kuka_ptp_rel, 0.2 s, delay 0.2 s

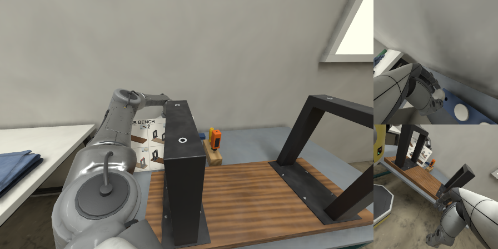R joints 98 132 -92 114 -43 74 124, 336 -455 1012, 0 0 -100, 59 81 0, 68, tips 12 8 134, 24 93 135, 7 93 135, -12 94 131. L joints 73 82 -98 51 -99 79 -79, 539 755 750, -2 -4 -100, 40 -91 3, 24, tips 15 -30 134, 25 -70 135, 6 -69 134, -11 -47 60. Torso joints 539. Base. Head 45 30. Camera 117 65 1263, 61 61 -50, 71 -71 0

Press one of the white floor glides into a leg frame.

R: GRIP(68.4)
L: PTP_REL {A1 4.15, A2 2.07, A3 0.77, A4 4.90, A5 -2.23, A6 2.20, A7 -2.36}
L: GRIP(8.5)
